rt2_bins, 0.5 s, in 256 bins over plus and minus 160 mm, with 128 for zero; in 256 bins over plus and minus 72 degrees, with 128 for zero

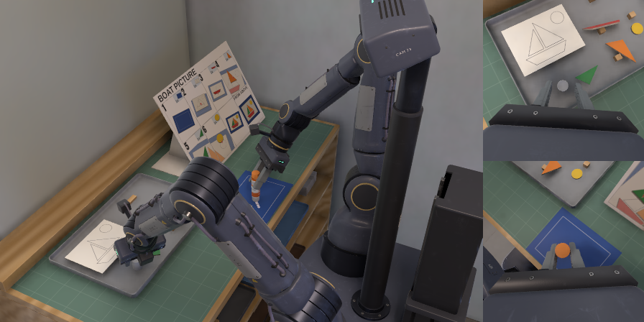R 378 -231 68, 33 40 -86, 71 -70 -5, 23. L 524 138 45, 40 -27 -87, -55 -84 0, 45. Base. Camera -155 877 1053, 37 -71 -60, -89 -45 -1

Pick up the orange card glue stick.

0 140 114 128 128 128 128 252 108 52 181 113 120 90 151 128 128 128
